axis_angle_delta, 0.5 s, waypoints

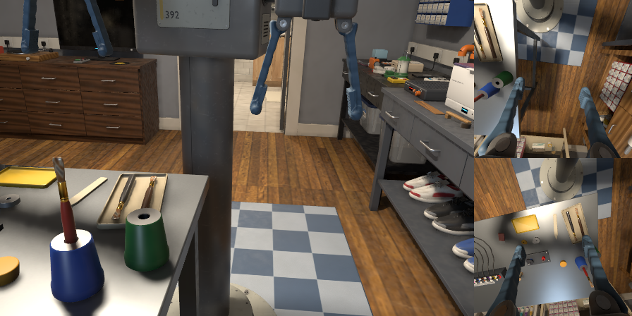R 399 -121 271, 0 0 -100, -12 99 0, 124. L 460 298 215, 0 0 -100, -12 99 0, 120. Camera 972 326 338, -90 -22 -37, -24 97 2

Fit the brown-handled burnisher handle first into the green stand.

right position: 0.0 -6.7 1.0
left position: -3.4 -10.8 -2.5; rotation: 0.06 -0.03 1.00 3.0; gripper: 5.1
